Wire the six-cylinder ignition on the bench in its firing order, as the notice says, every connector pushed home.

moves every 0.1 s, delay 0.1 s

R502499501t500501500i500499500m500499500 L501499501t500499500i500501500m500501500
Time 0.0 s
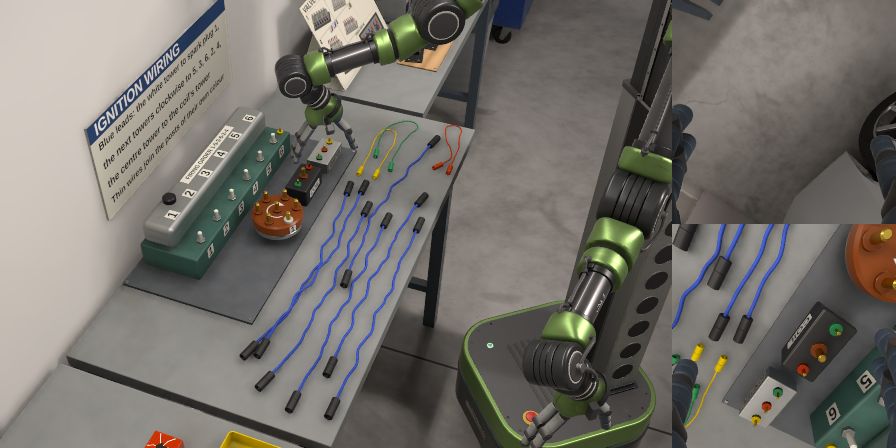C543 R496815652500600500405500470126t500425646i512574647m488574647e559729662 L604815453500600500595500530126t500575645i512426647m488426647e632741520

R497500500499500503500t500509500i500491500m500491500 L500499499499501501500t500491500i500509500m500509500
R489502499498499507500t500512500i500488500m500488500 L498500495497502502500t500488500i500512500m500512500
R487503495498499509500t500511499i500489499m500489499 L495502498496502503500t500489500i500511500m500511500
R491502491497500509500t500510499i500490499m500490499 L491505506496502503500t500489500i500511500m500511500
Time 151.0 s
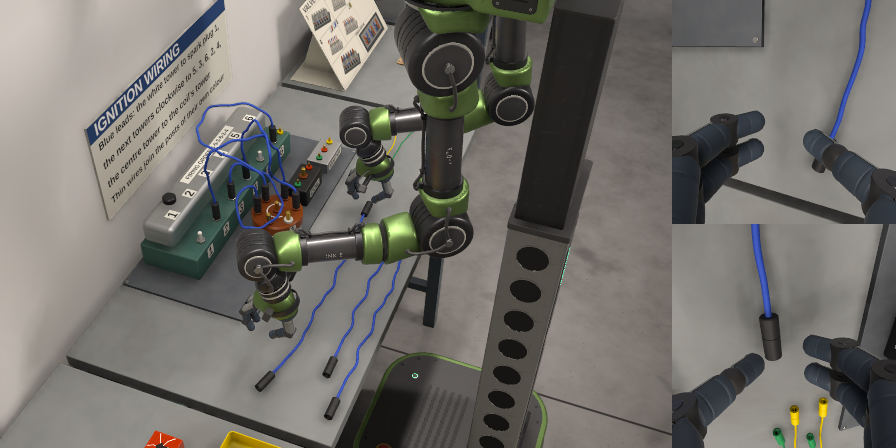C543 R521842641485596524407477530029t500477646i512522646m488522646e598764634 L467830524473594521585533460028t500523645i512478647m488478647e551764533

L502523475478508493500
L502523478480508493500
L502519483484507494500
L502514488488506495500
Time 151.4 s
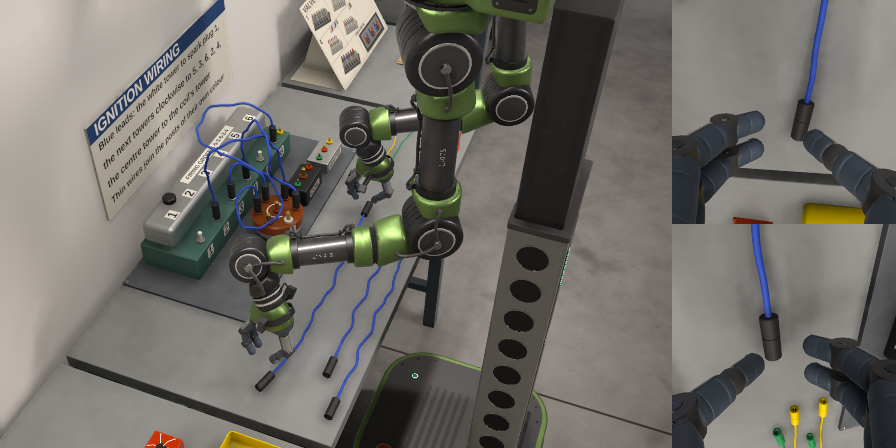C543 R521842641485596524407478530029t500477646i512522646m488522646e598764634 L467838515482598499583515447028t500523645i512478647m488478647e547765532

L501508493492504497500
hold
hold
hold
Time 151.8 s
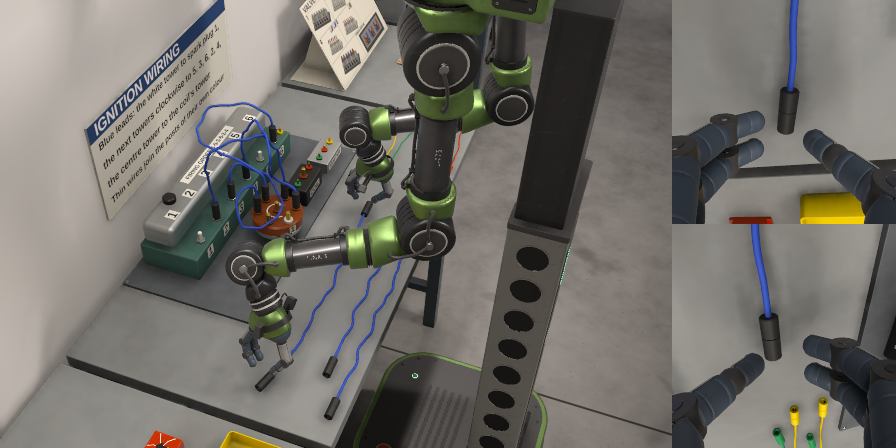C543 R521842641485596524407478530029t500477646i512522646m488522646e598764634 L467841511486598489581505441028t500523645i512478647m488478647e545765532

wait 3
R502500500
hold
hold
R501503499499500498500 L503507503
R500507497498500496500 L505514505
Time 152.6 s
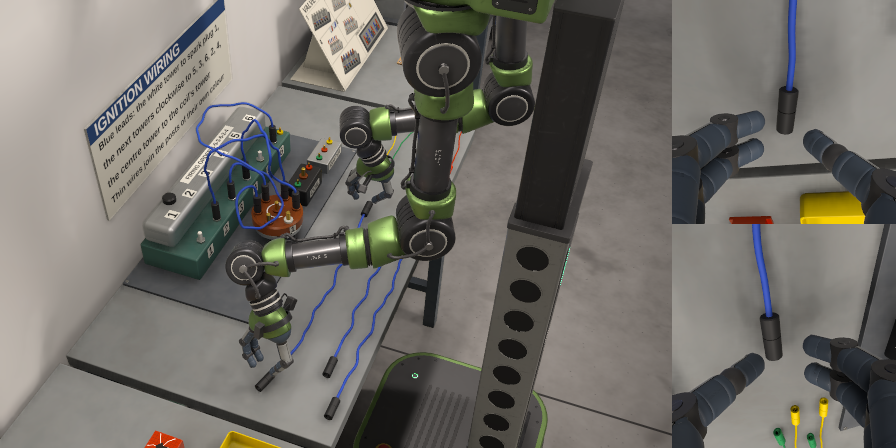C543 R522842641485596524407478530029t500477646i512522646m488522646e598764634 L467842511486598488581505441028t500523645i512478647m488478647e545765532

R498514495497501493500 L506522506
R497519494497501491500 L506525505
R498521495497501490500 L503524503
R499520497497501492500 L502520502
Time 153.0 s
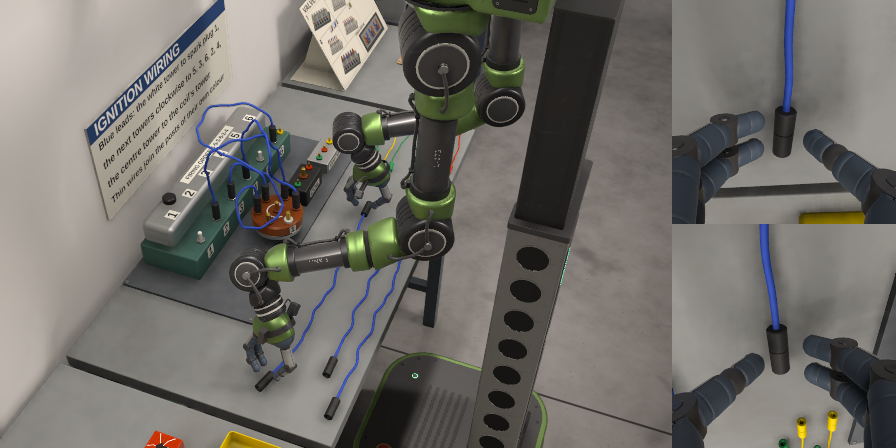C543 R521846640492597521406486532029t500477646i512522646m488522646e593764634 L469848513486598488581504441028t500523645i512477647m488478647e544765532

R500517499497501493500 L501513500
R501514500498501495500
R501509501
R501505500499500498500 Li500501500
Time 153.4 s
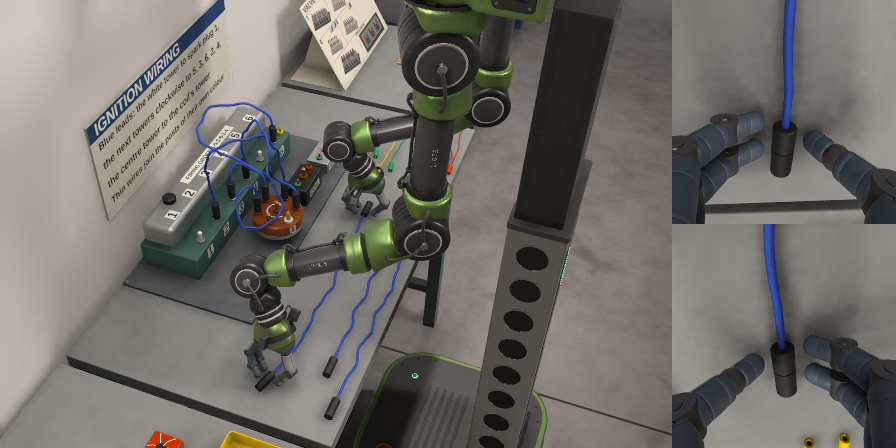C543 R521852639500598519406494533029t500477646i512522646m488522646e585765634 L469853513486598488581505441028t500523645i512477647m488478647e543765532

L501501500
hold
hold
Rt500504500i500496500m500496500 Lt500497501i500504500m500504500
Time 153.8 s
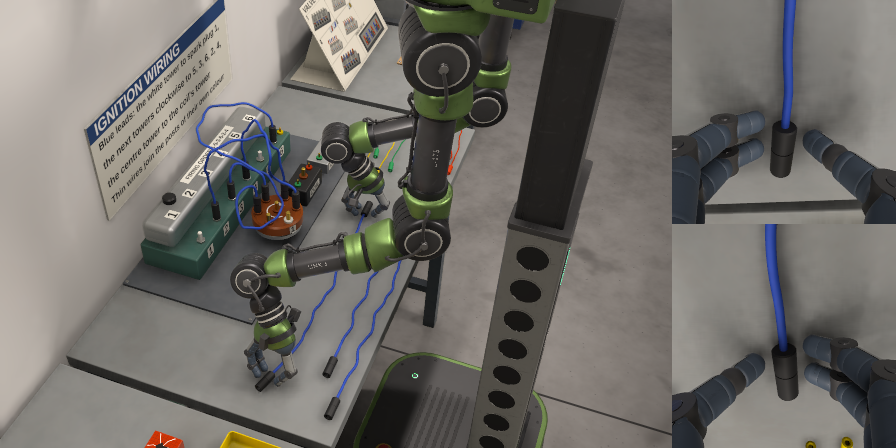C543 R521852639502598518406496533028t500477645i512522646m488522646e583765634 L469853513486598488581505441028t500523645i512478647m488478647e542765532

Rt500505500 Lt500496500i500505500m500505500
Ri500495500m500496500 Lt500495500i500505500m500505500
Rt500505500i500495500m500496500 Lt500495500i500505500m500505500
Rt500505500m500496500 Lt500495500i500505500m500505500
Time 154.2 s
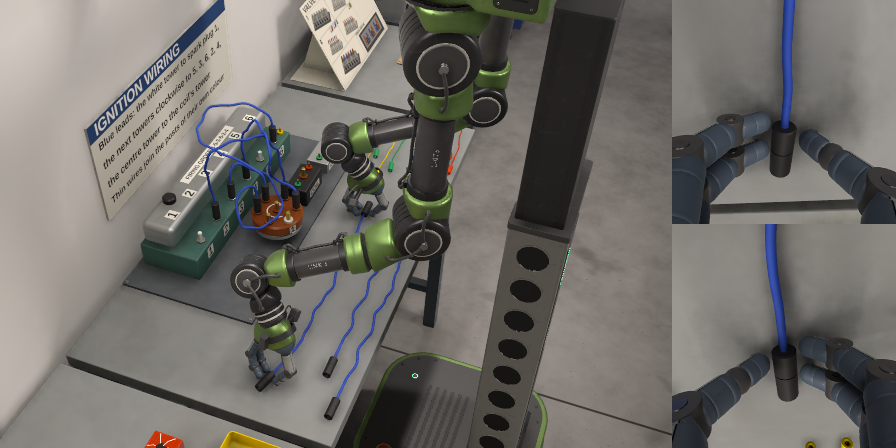C543 R521853639502598518406496533020t500481645i512519646m488518646e583765634 L469853513486598488581505441020t500519645i512482646m488483647e542765532

Ri500495500m500496500 Lt500495500i500505500m500505500
Rm500495500 Lt500499500i500505500m500501500
Rt500499500i500498500m500501500 Lt500499499i500501499m500502499
Rt500511495i500492497m500492497 Lt500488495i500509497m500510496
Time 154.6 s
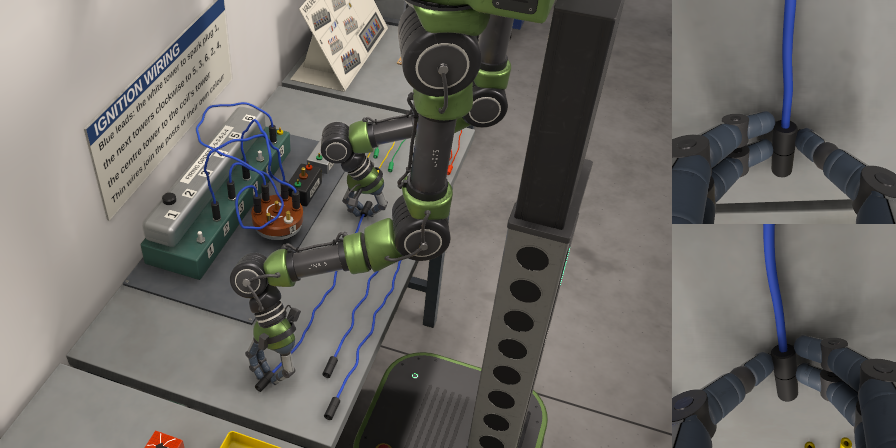C543 R521852639501598518406495533015t500484646i512516647m488515647e583765634 L469852513486598489581505441015t500517646i512485647m488485647e542765532

Rt500523489i500484493m500483493 Lt500476488i500517492m500519491
Rt500530483i500477489m500476489 Lt500470483i500523489m500524488
Rt500528484 Lt500472484i500523489m500524488
R503500500t500526485 L503499500t500474485
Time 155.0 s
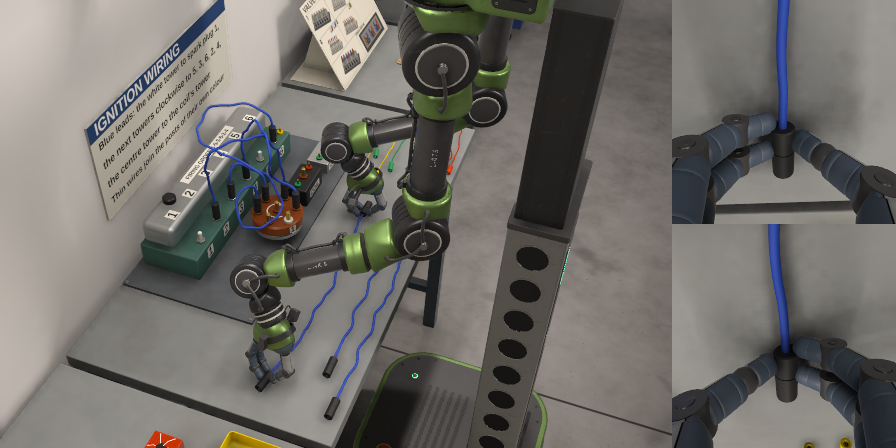C543 R520853639501598518406495533010t500488644i512515646m488515646e583765634 L468853513486598489581505441010t500513644i512486646m488486646e542765532

R502495499501500502500m500476489 L503493501500500500500
R502489499502499505500 L503484503501500501500
R500479499502499510500t500523488i500479491m500478490 L503472508504499502500t500479490i500519492m500520491
R499472500500500513500t500518491i500483493m500483492 L505463515508497504500t500482492i500517493m500518492
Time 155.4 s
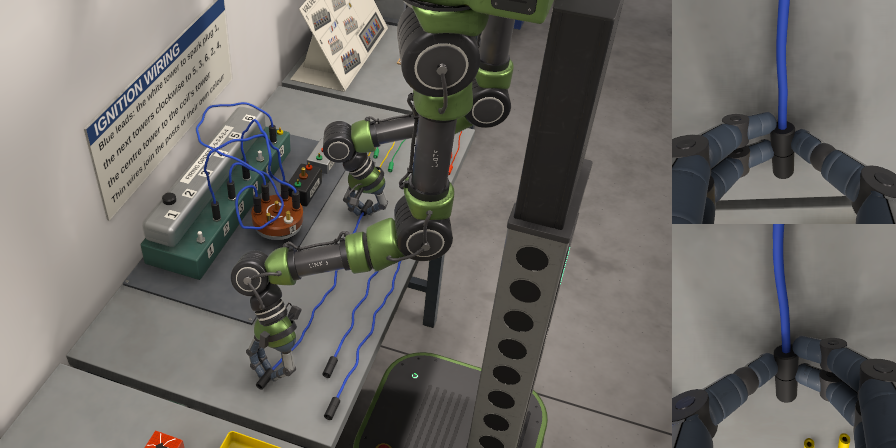C543 R521851639498598519406492532010t500488644i512515646m488515646e585765634 L469850514485598489581506441010t500513644i512486646m488486646e544765532

R497469504495503515500t500518492m500483493 L507458523513496506500
R494469509490506516500 L508457530517495508500
R491469512487508516500t500518492 L509459535521495509500t500479490i500519492m500520491
R490470514486508516500 L509461538522495508500t500476488i500521491m500522490
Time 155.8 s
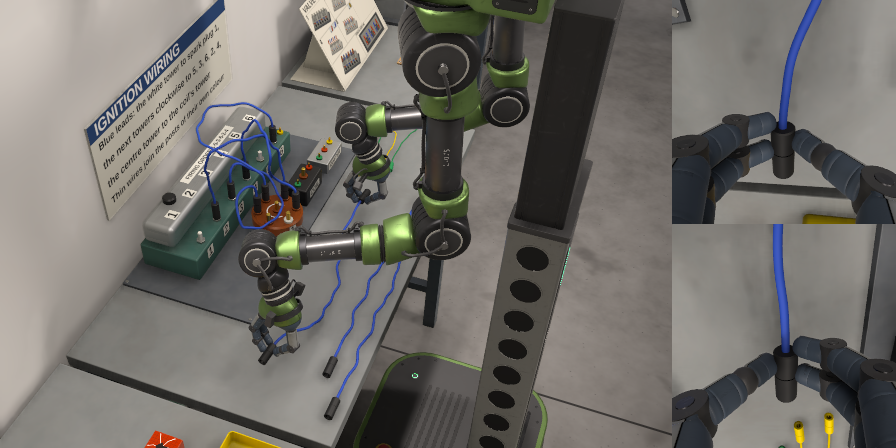C543 R519841641483598513409479537011t500487644i512515646m488515646e595764633 L471837522479598502582519447011t500514644i512486646m488486646e552764532

R490470515486508516500 L509466540523496507500t500474485i500523489m500524488
R492471515486508516500 L509472540524496505500
R492473515486508517500 L509480540524496503500
R492476515485508517500 L509486540525495501500t500474486
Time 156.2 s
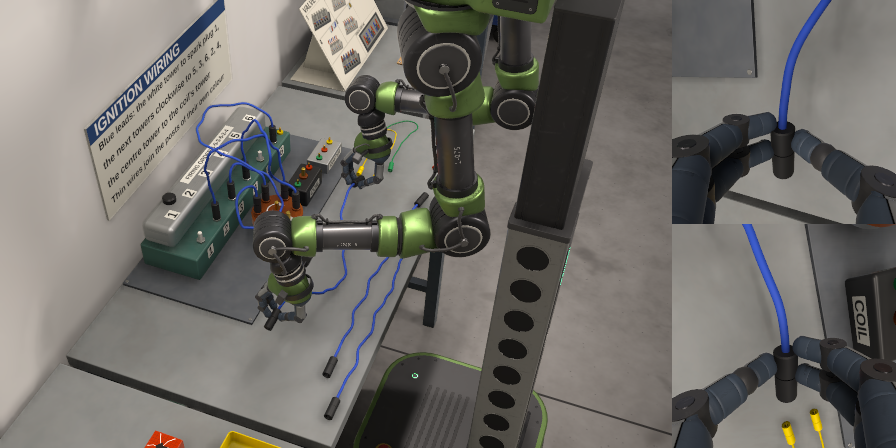C543 R515832645467594500418471549011t500487644i512515646m488515646e601763630 L473827535471592525583537458010t500513644i512486646m488486646e560763532

R492479515485508517500 L508491539524495500500
R492481516485508516500 L508495538524494498500t500479490i500519492m500521491
R493484516486508516500 L507498537524494496500t500483492i500517493m500518492
R494487516486508516500 L507500536524494495500t500481491i500518492m500519491
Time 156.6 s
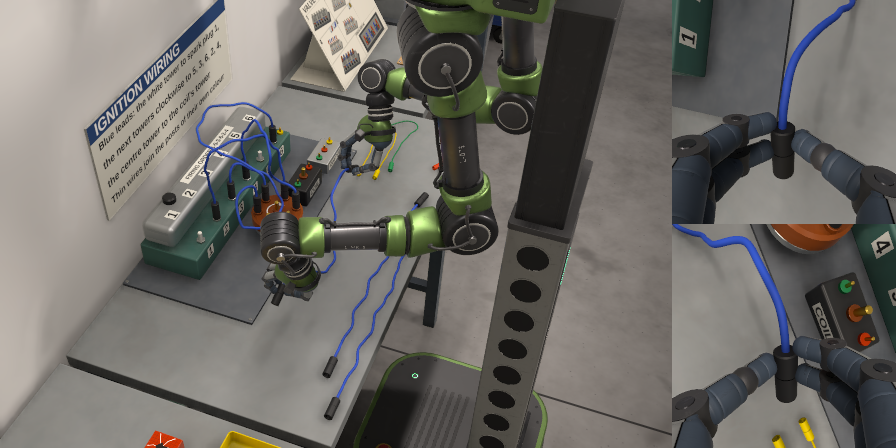C543 R512825650449585488429466561011t500487644i512515646m488515646e602763624 L476824548469583547585546474010t500513644i512486646m488486646e563763533

R495490516486509516500 L506499535524494494500t500478489i500520491m500521490
R495492516485509517500 L507498534523494494500t500482492i500517493m500518492
R496493516486509517500 L507496533523495493500
R497495516486509517500 L507494532523495493500
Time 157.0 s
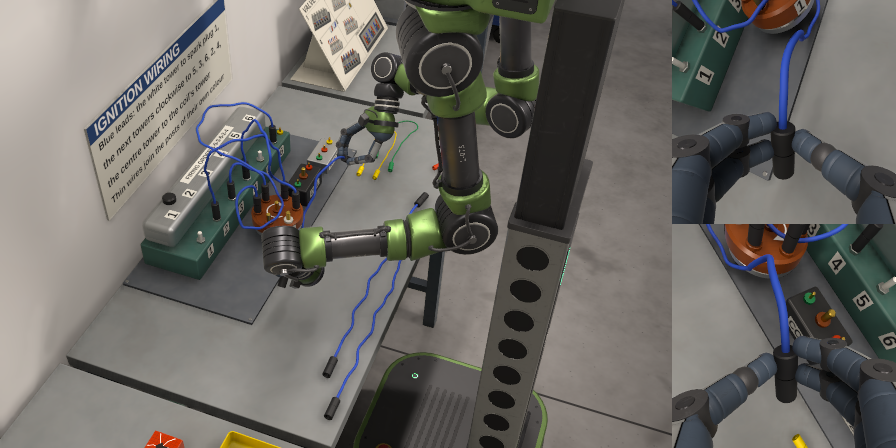C543 R510821655434572481441465573011t500487644i512515646m488515646e600763621 L478823560470570565589545492011t500514644i512486646m488487646e563763534

R498496516487509517500 L507492532523496493500
R499497515487509517500 L507491533524497493500
R500498514487509517500 L507489533524497493500
R501498513487509517500 L507488533524497493500
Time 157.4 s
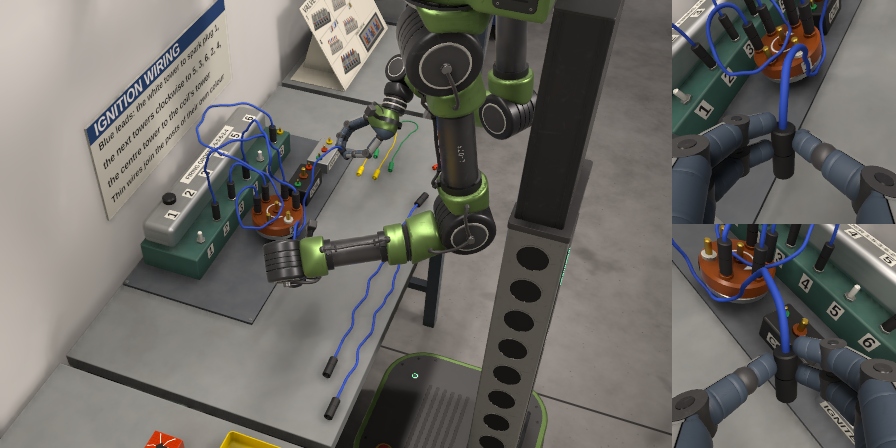C543 R509820660420555478455467583011t500487644i512515646m488515646e596763619 L480820571472554579593537507011t500514644i512486646m488487646e562763534

R502498512487509517500 L507488532524497493500
R502498511487509517500 L507488531523497493500
R503499510487509517500 L506489529522496493500
R503499510487509517500 L506491526521496493500
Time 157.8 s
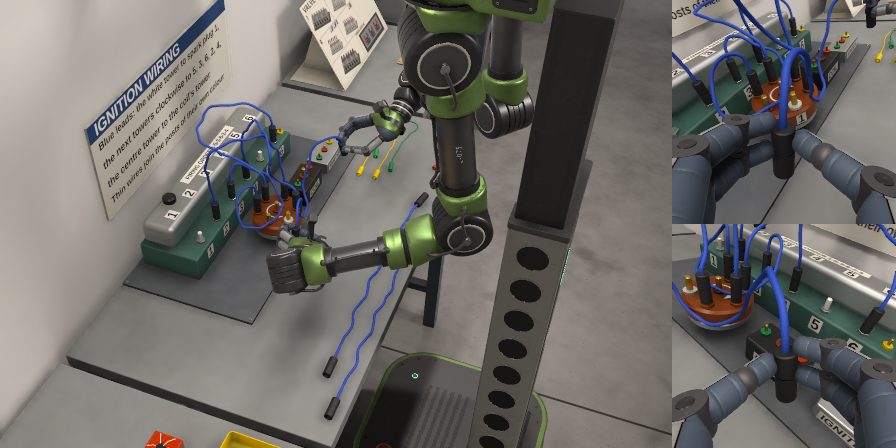C543 R508819664409536480470473591011t500487644i512515646m488515646e592763619 L482816582473534590595526519011t500514644i512486646m488487646e561763533

R505498510487510517500 L505493521517496493500
R505497511488509516500 L504495515513497495500
R505498509491508513500
R504498507494506509500 L502498503504499498500
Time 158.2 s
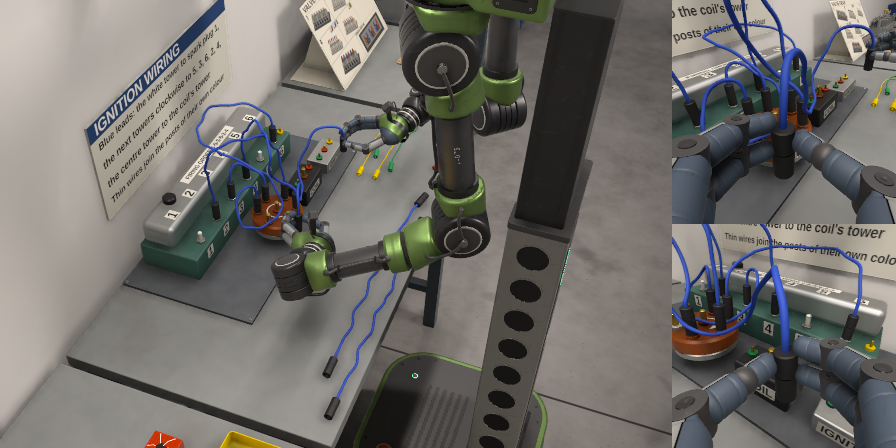C543 R509818667402516486483482597011t500487644i512515646m488515646e589764622 L483814589471519594595515526011t500514644i512486646m488487646e560763532

R503499504496504505500
hold
hold
Rt500517492m500482492
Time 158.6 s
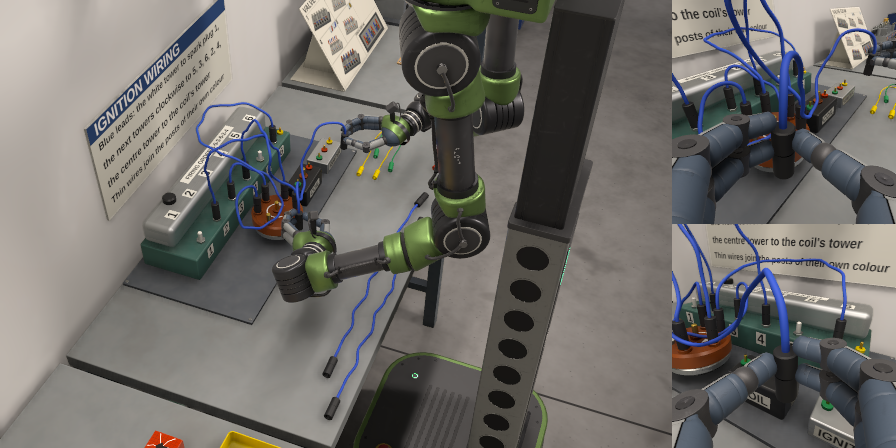C543 R510817669401510490489486598011t500487644i512515646m488515646e588764623 L483813589471518594595514527011t500514644i512486646m488487646e560763532

L500500500
hold
hold
hold
R500499499
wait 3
R494501494499499499500
R487503488497499497500
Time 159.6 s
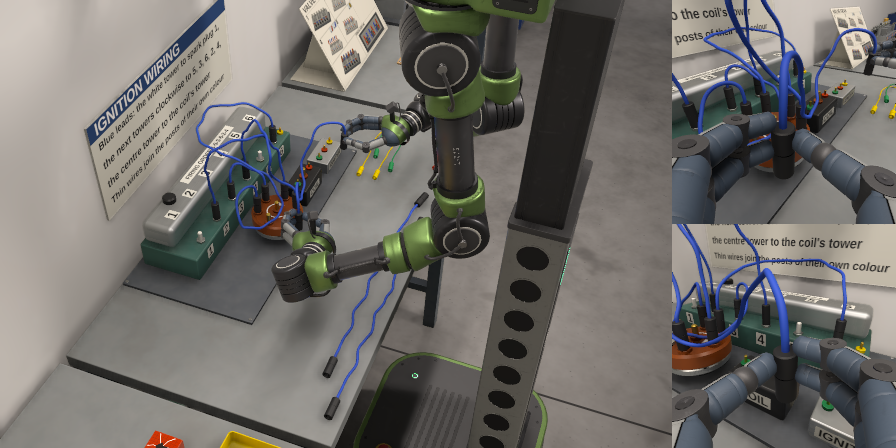C543 R510817669401510490489486598011t500487644i512515646m488514646e588764623 L483813590471518594595514527011t500514644i512486646m488487646e560763532

R475505482495498495500
R466506478495497494500
R460506481496497495500
R458506485t500520491i500481492m500480491
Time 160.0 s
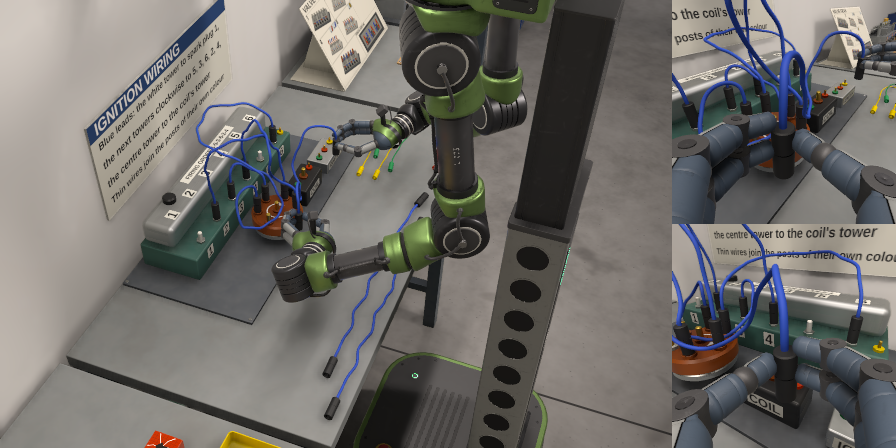C543 R503819664402514488486491599011t500487644i512515646m488514646e590764624 L483813590471518594595514527011t500514644i512486646m488487646e560763532

R457506490t500523489i500478490m500478489 Lt500483493i500517492
R459505492t500525487i500476489m500476488
R468506494
R479507496i500477489
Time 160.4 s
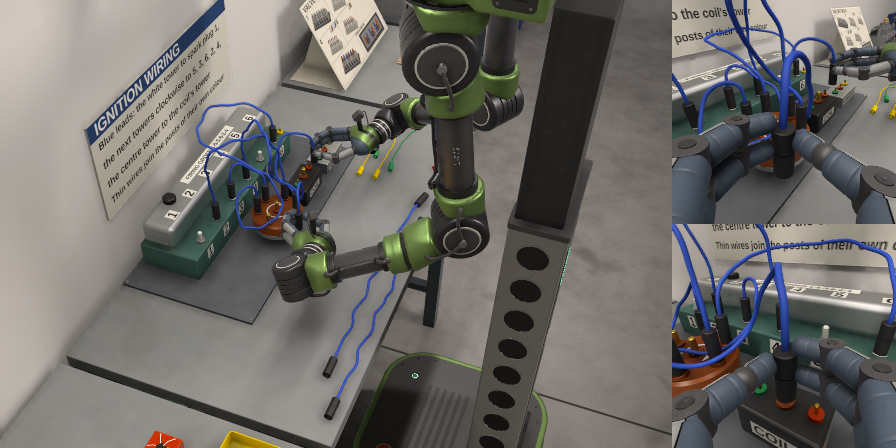C543 R489821660402516486485493599010t500487644i512514646m488514646e588765630 L483814590471518594595514527011t500514644i512486646m488487646e560763531

R490506498
Rt500520490i500481491m500480490
Rt500517493i500484493m500483492
hold
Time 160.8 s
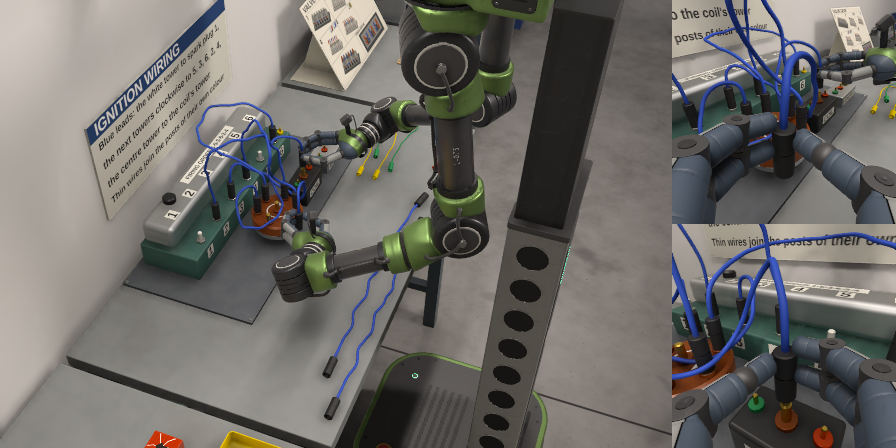C543 R484823659402516486485493599010t500487644i512514646m488514646e585765633 L483814590471518594595514527011t500514644i512486646m488487646e560763532

hold
R500503499
R500507499501499501500
R500509499
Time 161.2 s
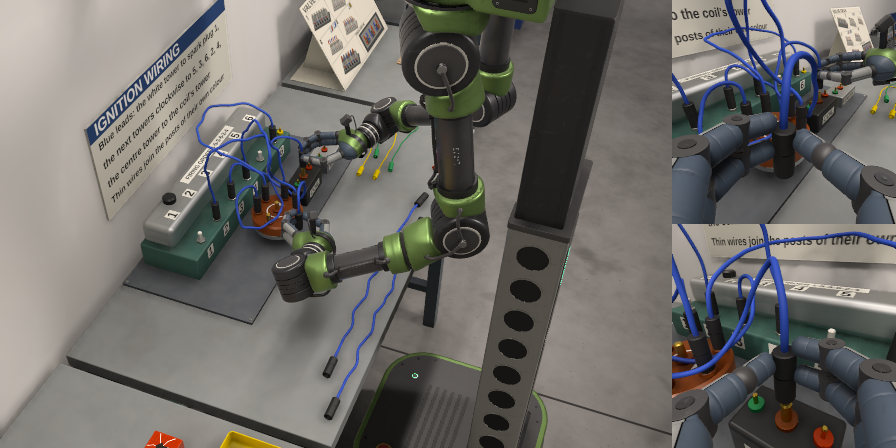C543 R484823659402516486485493599011t500486645i512514646m488514645e585765633 L483814590471518594595514527011t500514644i512486646m488487646e560763532

R501509499
R501507500501500500500
R501507499
R501507499
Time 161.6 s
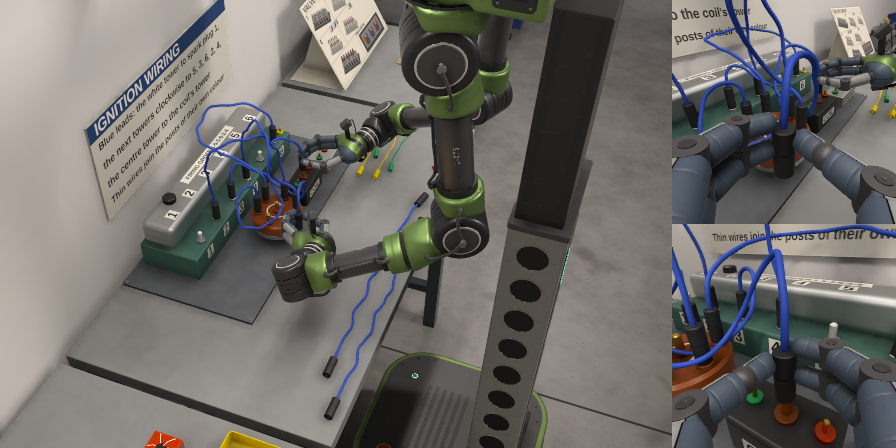C543 R484826659402515485484492598011t500486645i512514646m488513645e583765635 L483814590471518594595514527011t500514644i512486646m488487646e560763532

R501508499
R501510500
R501511500t500521490i500482492m500482492
R501512499t500524487i500479490m500480490
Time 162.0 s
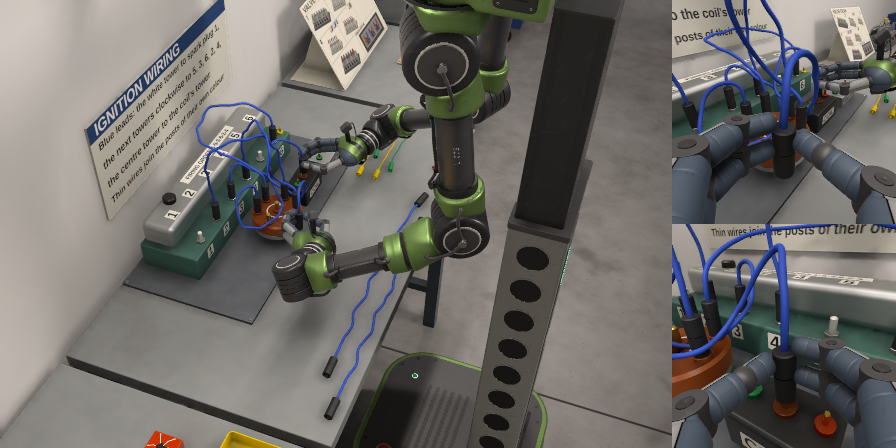C543 R484829659402515485484492598011t500486645i512514646m488513645e582765636 L483813590471518594595514527011t500514644i512486646m488487646e560763532

R501513499t500521490i500482492m500482492
R501513499t500523488i500479490m500480490
R500512499t500526486i500477489m500477489
R500512499t500528484i500478490m500479490 L500500500
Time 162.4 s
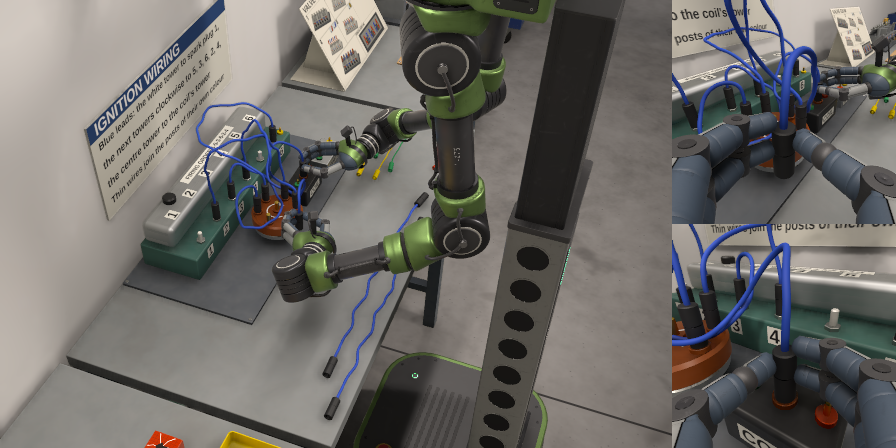C543 R484831659402514485484491598011t500486644i512514646m488513645e580764638 L483813589471518594595514527011t500514644i512486646m488487646e560763531

R500511499
R500508499
R500504499
R499501499
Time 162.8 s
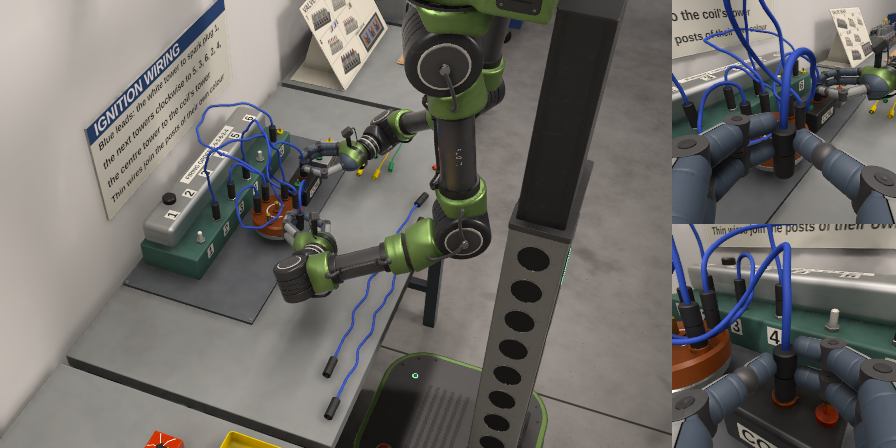C543 R484832659402513485484491598010t500487644i512515646m488514645e579764639 L484813589470518594595514527011t500514644i512486646m488487646e560763531

R499498499
hold
hold
hold
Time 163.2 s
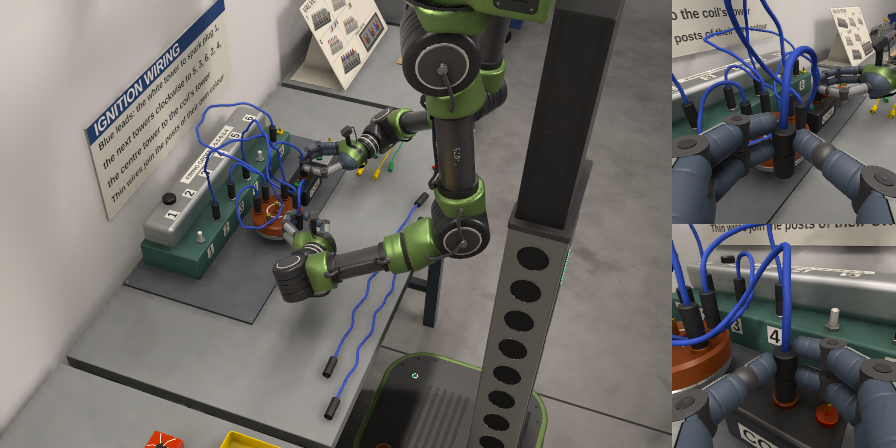C543 R484831659402515486484492598010t500487644i512515646m488514645e581765638 L483814590471518594595514527011t500514644i512486646m488487646e560763532

hold
Rt500521489i500483493m500483493
Rt500507497i500494498m500494498
Rt500499500i500501500m500501500
Rt500498500i500502500m500502500
Rt500497500i500503500m500503500
Rt500496500i500504500m500504500
Rt500494500i500505500m500505500
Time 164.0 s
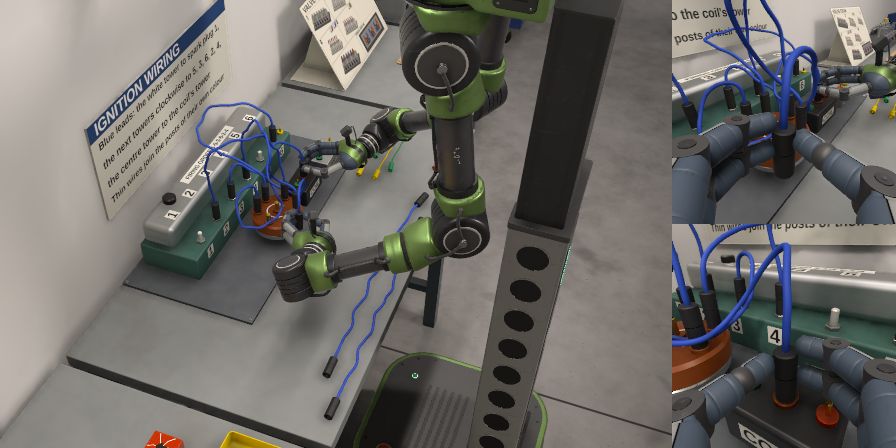C543 R484831659402515485484492598016t500484644i512517646m488517646e581765638 L483813590471518594595514527011t500514644i512486646m488487646e560763532

Rt500495501
R501499500t500496501m500502501
Ri500501501m500501501
hold
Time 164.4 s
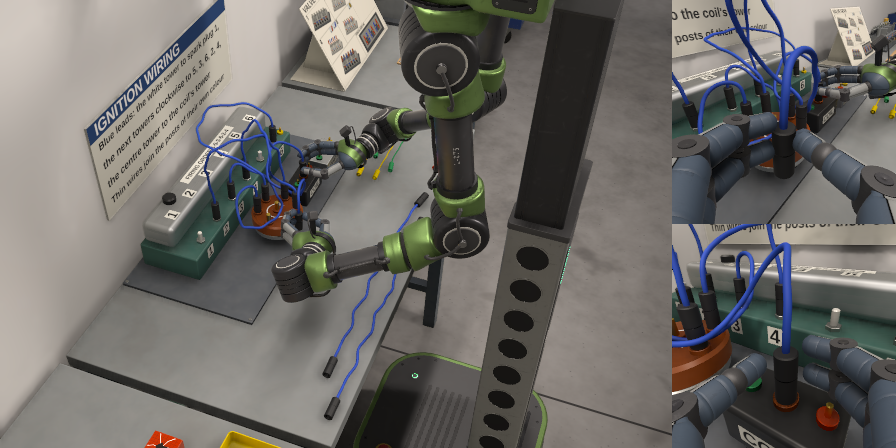C543 R484831659402516485484492598027t500478645i512522646m488522647e581765638 L483813590471518594595514527011t500514644i512486646m488487646e560763531

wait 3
R501498499
R503494500
R506488500
R509483501
R512480501
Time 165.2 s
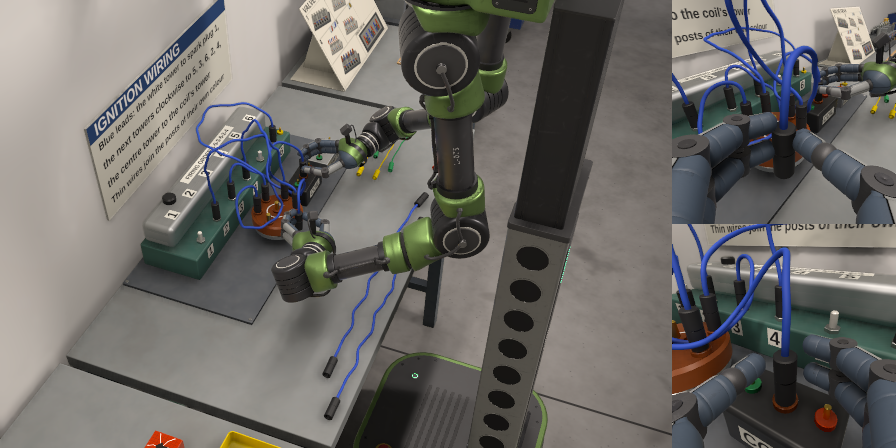C543 R484830659402516485484492598028t500477645i512522647m488522647e582765636 L483814590471518594595514527011t500514644i512486646m488487646e560763532

R519480502
R527481503 L500500500
R537483505 L495500505501502500500
R544486506 L488501512501504500500
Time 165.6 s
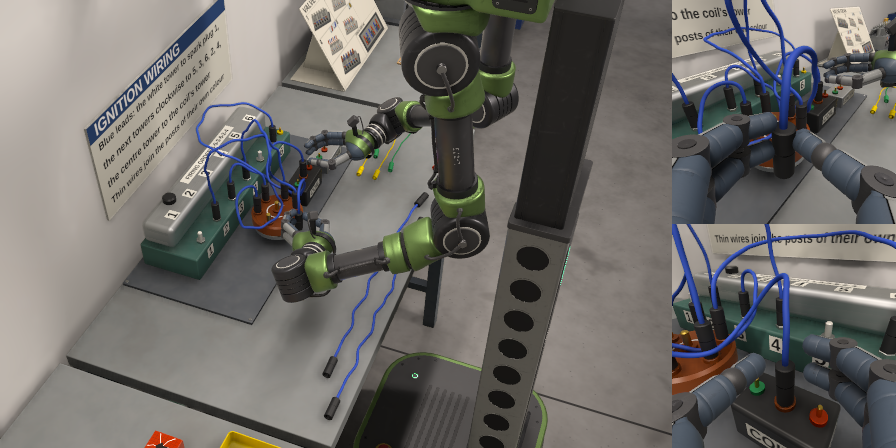C543 R489824660402516485484492598028t500477645i512522647m488522647e587765631 L483814590471518594595514527011t500514644i512486646m488487646e560763532

R546489507499502503500 L477503523502506499500
R543490507498504506500 L468504532502507497500
R532492508496506511500 L469505538501506497500
R520493507495509515500 L476505541t500481491i500518492m500519490
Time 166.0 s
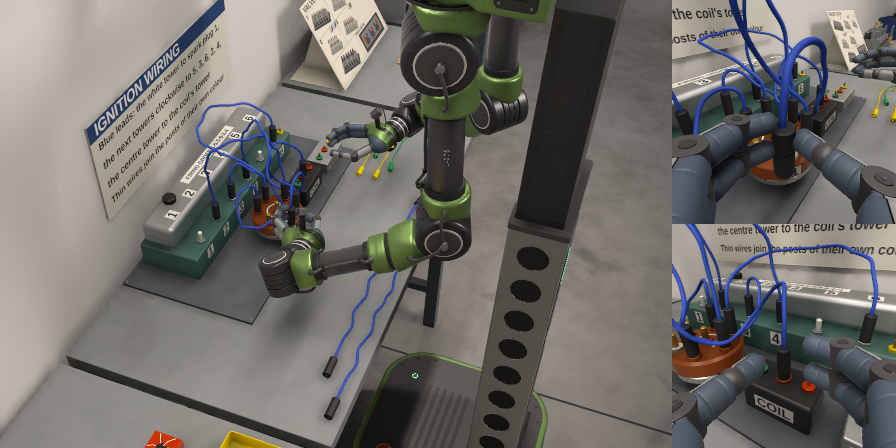C543 R504819662402513487486492599028t500477645i512522647m488522647e590764623 L477814596476516596597512522011t500514644i512486646m488487646e550765531

R512494508495510519500 L484505543500502499500t500478490i500520491m500522489
R509494508495511520500 L490505543t500475488i500522490m500524488
R509494509496511520500 L492505542t500474487i500523489
R508494508497511518500 L494505539
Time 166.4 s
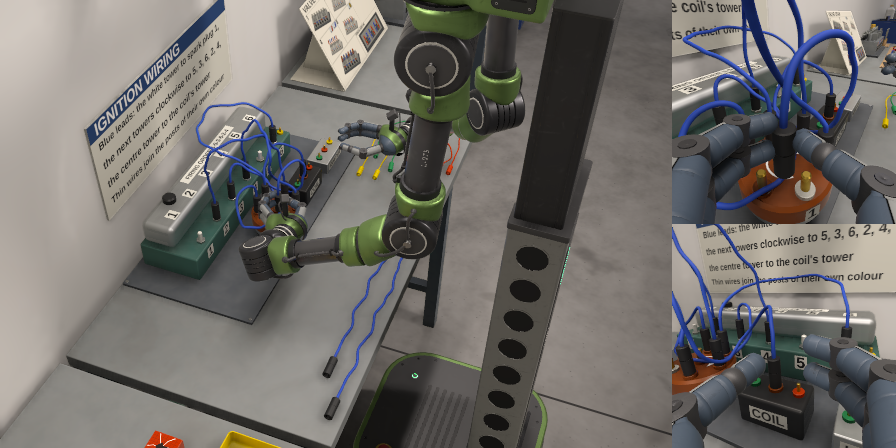C543 R509817665400495497497496600028t500477645i512522647m488522647e589764623 L470816609480516597598510519010t500514644i512487646m488487646e538765533

R506495506498509515500 L495506530
R504496505499507511500 L497507520t500476488i500521490m500523489
R503498503499504507500 L499506510t500482492i500516492m500518491
Li500516493m500518492
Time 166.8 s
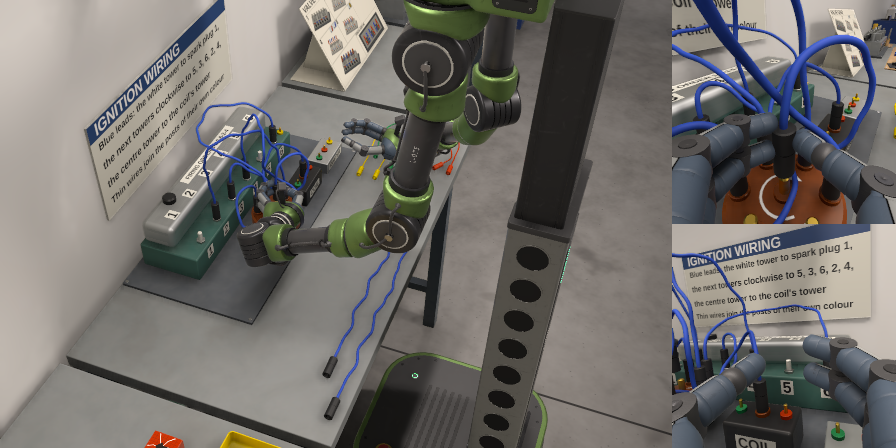C543 R511815668403477507508499600028t500477645i512522647m488522647e587764626 L468818620480516597598510519010t500514644i512487646m488487646e532764536

hold
hold
hold
hold
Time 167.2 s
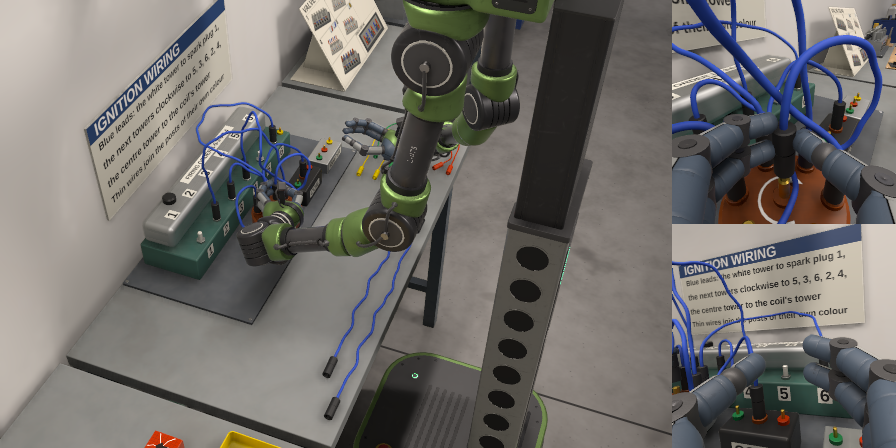C543 R511815668404474509510500600028t500477645i512522647m488522647e587764627 L468819621480516597598510519011t500514644i512487646m488487646e531764537

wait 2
L499500497500503500500
L497501494500506500500
L493502490500510500500
L491504487500512500500
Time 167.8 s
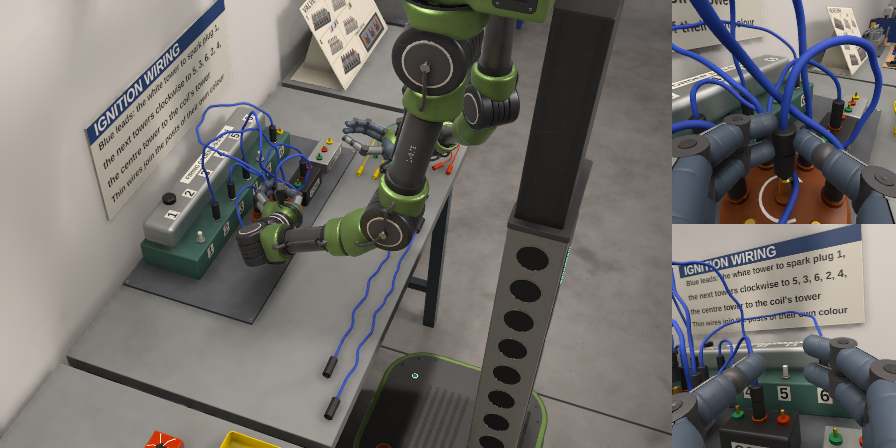C543 R511815668404474509509500600028t500477645i512522647m488522647e587765627 L468820620482516597598510516011t500514644i512487646m488487646e529764537

L492508488500511500500
L495512491500509499500t500479490i500518491m500520490
R501499499 L498515495500507499500t500480491i500518492m500520491
L500517497500506500500t500482493i500516493m500518492
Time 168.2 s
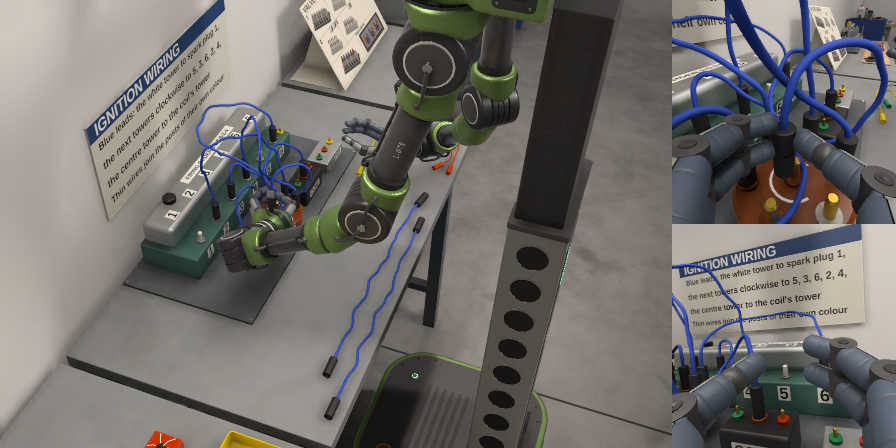C543 R511815668404474509509500600028t500477645i512522647m488522647e587765627 L465822617494516599599510505010t500514644i512487646m488487646e518761540

L503513498
L506509497
L508504497t500482492
L509499497
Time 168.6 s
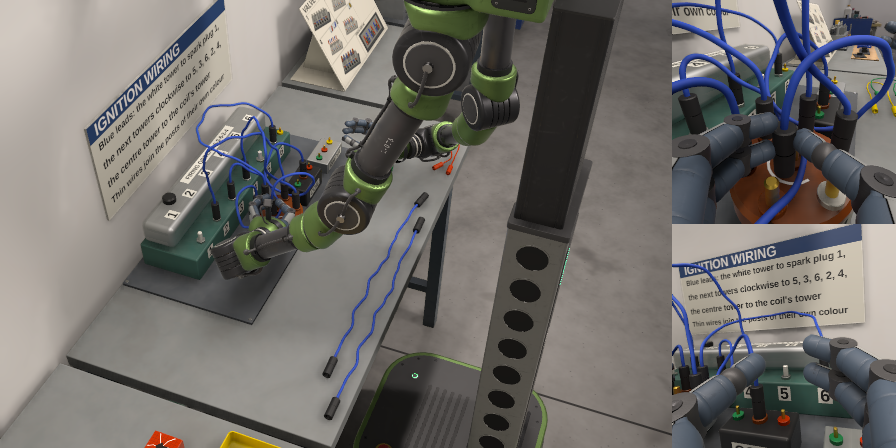C543 R511815668404474509509500600028t500477645i512522647m488522647e587764627 L466827616499516599600510499011t500515645i512487646m488487646e510758542

L506491498500499500500
L503485500500497500500
L500481502500495500500
L500480504500493500500t500480491i500517492m500519491
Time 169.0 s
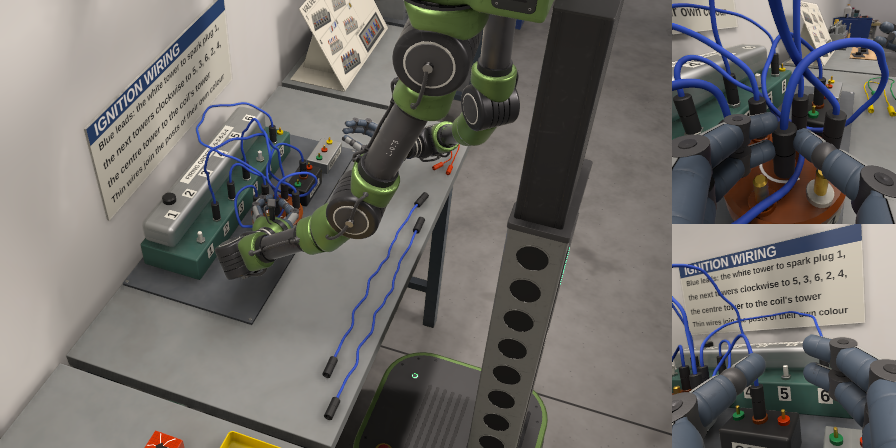C543 R511815668404474509509500600028t500477645i512522647m488522647e587764627 L467825616498516599600510500011t500515645i512487646m488487646e515760540

L502484509500491500500t500477489i500519491m500521490
L504489513500488500500t500475487i500521490m500523489
L504494514500488500500t500473486i500523489m500524488
L504496511500490500500t500479490i500519491m500520490
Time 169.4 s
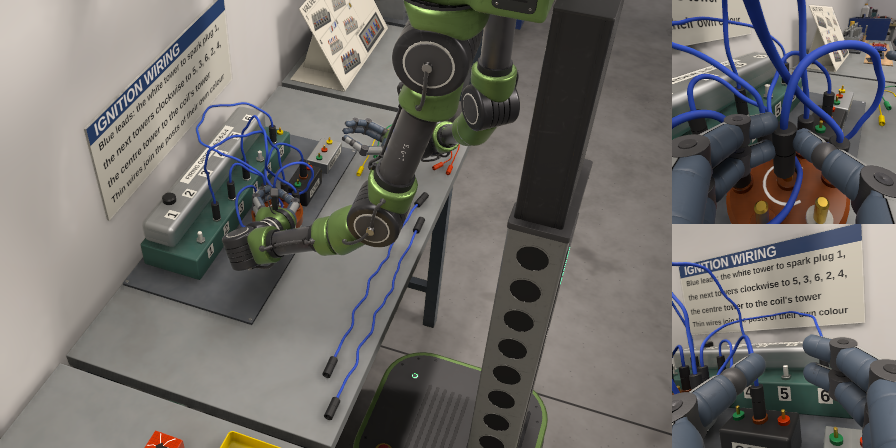C543 R511815668404474509509500600028t500477645i512522647m488522647e587764627 L467820618489517598599510509010t500514645i512487646m488487646e525763538

L503497507501493500500t500482492i500516493m500518492
hold
hold
hold
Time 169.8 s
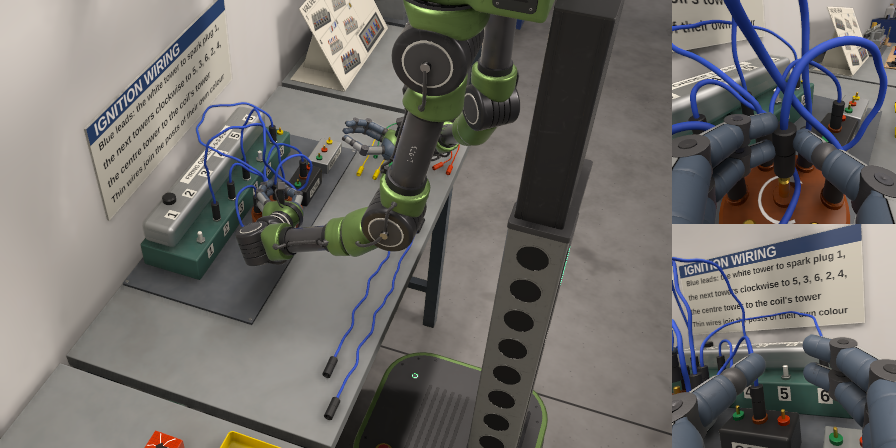C543 R511815668404474509509500600028t500477645i512522647m488522647e587764627 L468819621480516597598510518010t500515645i512487646m488487646e530764537

hold
hold
L501503499499500500500
L500507499498500499500
L500509499497500499500
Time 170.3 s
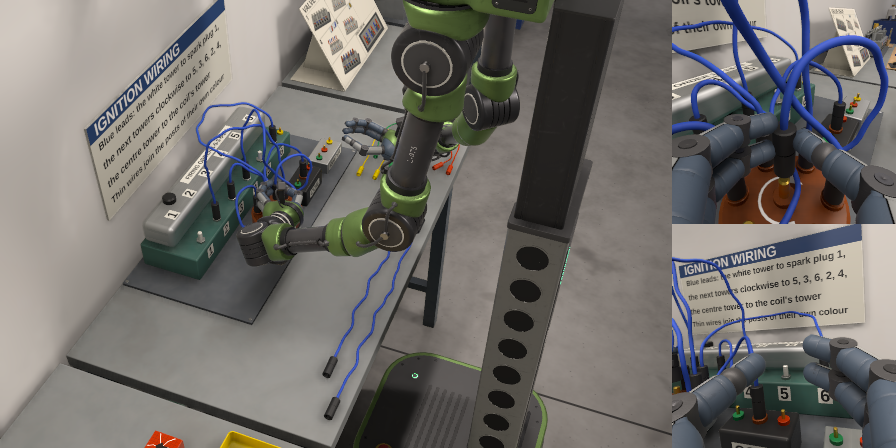C543 R511815668404474509509500600028t500477645i512522647m488522647e587764627 L468819621480516597598510519010t500515645i512487646m488487646e531764537

L500509500
L500507500
L501507500
L501507499
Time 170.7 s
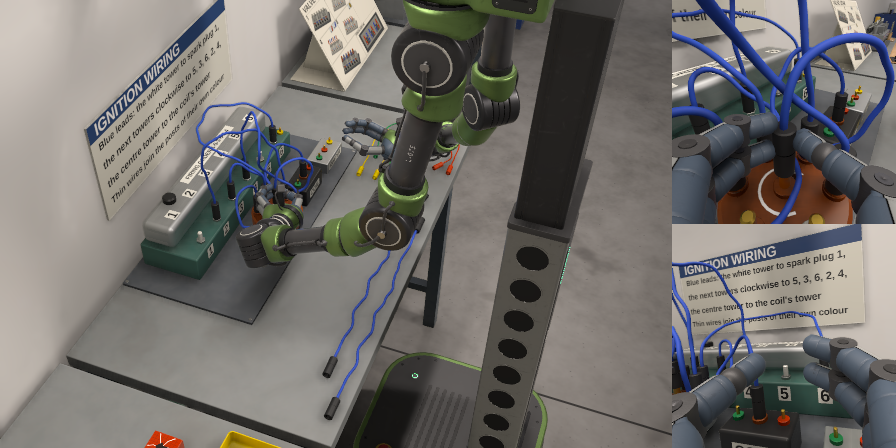C543 R511815668404474509509500600028t500477645i512522647m488522647e587764627 L468822621480519596598509519010t500515645i512487646m488487646e529764537

L501508499
L501510499
L501512499t500479490i500518491m500520490
L501513500t500476488i500520490m500522489
